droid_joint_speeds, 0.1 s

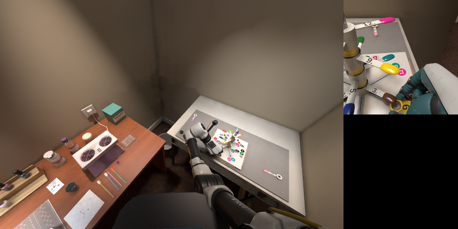R joints 25 -7 56 -47 -106 166, 435 -318 817, 24 -47 -85, -90 -44 0, 9, tips 16 29 124, 16 61 125, 7 45 65, -10 42 57, -22 41 52. Torso joints 411. Base. Camera 76 -4 1516, 70 -1 -72, -2 -100 0

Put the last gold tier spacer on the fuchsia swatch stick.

[-0.07, -0.08, 0.17, -0.09, -0.09, -0.05, 1.00, 0.000, 0.000, 0.000, 0.000, 0.000, 0.000, 0.000, 0.000, 0.000, 0.000, 0.000, 0.000, 0.000, 0.000, 0.000, 0.000, 0.000, 0.000, 0.00]
